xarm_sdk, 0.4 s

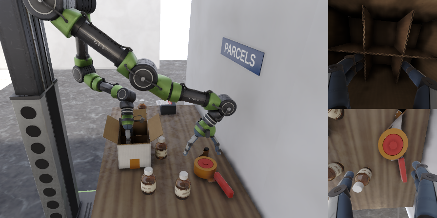R 623 -275 162, 0 0 -100, 100 0 0, 126, tips 0 -75 146, 12 74 147, -12 74 147. L 300 -54 93, 1 1 -100, -1 -100 -1, 86, tips 0 52 145, 12 -51 147, -12 -51 147. Base. Camera 340 -1038 744, 13 89 -43, 99 -13 3
right.set_servo_cartesian([622.7, -274.8, 161.9, -179.8, 0.0, 90.0])
right.set_gripper_position(850)
right.move_thumb(0.0, -74.8, 145.6)
right.move_index(11.5, 73.6, 146.7)
right.move_middle(-11.5, 73.6, 146.7)
left.set_servo_cartesian([299.6, -53.9, 93.4, -179.5, -0.8, -0.4])
left.set_gripper_position(578)
left.move_thumb(0.0, 52.2, 145.2)
left.move_index(11.5, -50.7, 146.9)
left.move_middle(-11.5, -50.5, 146.8)
base.move(0.0, 0.0, 0.0)

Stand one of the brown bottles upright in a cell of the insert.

right.set_servo_cartesian([622.7, -274.9, 162.0, -179.9, 0.0, 90.0])
left.set_servo_cartesian([319.3, -26.2, 190.0, -179.6, -0.8, 4.8])
left.set_gripper_position(579)
left.move_thumb(0.0, 52.0, 145.2)
left.move_index(11.5, -51.1, 146.8)
left.move_middle(-11.5, -50.9, 146.8)
base.move(0.1, 0.0, 0.0)
